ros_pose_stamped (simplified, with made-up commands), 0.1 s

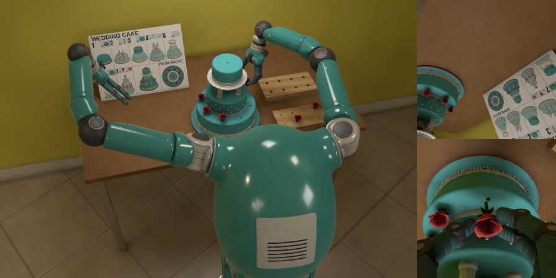R 611 -21 885, -19 25 -95, -77 -64 -1, 22, tips 0 -20 145, 12 19 147, -12 19 146. L 450 540 1026, 25 -24 -94, 69 72 0, 126, tips 0 102 126, 12 -101 129, -12 -102 128. Base. Camera -754 281 2104, 65 -6 -76, -10 -99 0
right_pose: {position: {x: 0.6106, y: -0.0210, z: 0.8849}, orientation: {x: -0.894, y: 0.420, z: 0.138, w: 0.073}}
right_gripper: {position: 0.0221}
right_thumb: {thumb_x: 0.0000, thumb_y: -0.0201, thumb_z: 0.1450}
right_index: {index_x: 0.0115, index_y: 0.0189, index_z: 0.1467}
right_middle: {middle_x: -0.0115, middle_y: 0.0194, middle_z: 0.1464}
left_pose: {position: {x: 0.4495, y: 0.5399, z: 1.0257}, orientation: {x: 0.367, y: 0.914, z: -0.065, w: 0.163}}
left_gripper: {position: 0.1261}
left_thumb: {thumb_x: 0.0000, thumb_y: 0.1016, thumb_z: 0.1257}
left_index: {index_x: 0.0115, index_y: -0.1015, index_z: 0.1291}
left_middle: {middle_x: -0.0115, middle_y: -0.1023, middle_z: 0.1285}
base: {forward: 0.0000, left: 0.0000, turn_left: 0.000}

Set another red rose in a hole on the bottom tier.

right_pose: {position: {x: 0.6080, y: -0.0194, z: 0.8809}, orientation: {x: -0.893, y: 0.420, z: 0.148, w: 0.071}}
right_gripper: {position: 0.0076}
right_thumb: {thumb_x: 0.0000, thumb_y: -0.0122, thumb_z: 0.1421}
right_index: {index_x: 0.0115, index_y: 0.0121, index_z: 0.1446}
right_middle: {middle_x: -0.0115, middle_y: 0.0132, middle_z: 0.1444}
left_pose: {position: {x: 0.4493, y: 0.5397, z: 1.0257}, orientation: {x: 0.367, y: 0.914, z: -0.065, w: 0.163}}
left_thumb: {thumb_x: 0.0000, thumb_y: 0.1019, thumb_z: 0.1251}
left_index: {index_x: 0.0115, index_y: -0.1028, index_z: 0.1289}
base: {forward: 0.0001, left: 0.0001, turn_left: 0.000}
